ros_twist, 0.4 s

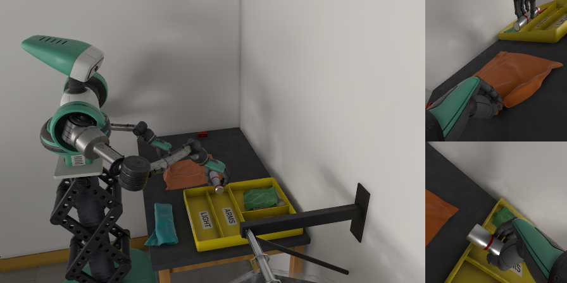R 539 -180 94, 0 1 -100, 100 5 0, 38, tips 15 21 124, 21 73 126, 4 74 125, -13 74 122, -28 70 109. L 354 144 26, 8 -17 -98, -96 24 -12, 0, tips 15 -42 125, 21 -55 126, 3 -49 126, -13 -47 121, -28 -49 109. Base. Camera 246 -1619 1069, 17 87 -47, 98 -20 -3

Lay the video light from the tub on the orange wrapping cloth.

right_twist: {linear: {x: -0.037, y: 0.144, z: -0.004}, angular: {x: -0.01, y: 0.08, z: 0.05}}
right_gripper: {position: 0.023}
right_thumb: {thumb_x: 0.000, thumb_y: 0.000, thumb_z: 0.000}
right_index: {index_x: 0.000, index_y: 0.000, index_z: 0.000}
right_middle: {middle_x: 0.000, middle_y: 0.000, middle_z: 0.000}
right_ring: {ring_x: 0.000, ring_y: 0.000, ring_z: 0.000}
right_little: {little_x: 0.000, little_y: 0.000, little_z: 0.000}
left_twist: {linear: {x: -0.001, y: 0.000, z: 0.000}, angular: {x: -0.03, y: -0.09, z: 0.00}}
left_gripper: {position: 0.000}
left_thumb: {thumb_x: 0.000, thumb_y: 0.000, thumb_z: 0.000}
left_index: {index_x: 0.000, index_y: 0.000, index_z: 0.000}
left_middle: {middle_x: 0.000, middle_y: 0.000, middle_z: 0.000}
left_ring: {ring_x: 0.000, ring_y: 0.000, ring_z: 0.000}
left_little: {little_x: 0.000, little_y: 0.000, little_z: 0.000}
cmd_vel: {linear: {x: 0.000, y: 0.000}, angular: {z: 0.000}}
